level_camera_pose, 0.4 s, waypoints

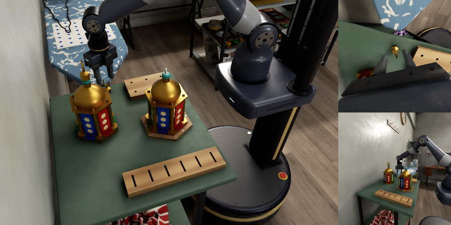R -233 617 842, 0 100 0, 63 0 77, 44. Base. Camera 683, 0 68 73, 100 0 0
R442654461500600500563500577044 B500500500

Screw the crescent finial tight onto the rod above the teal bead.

R442667461
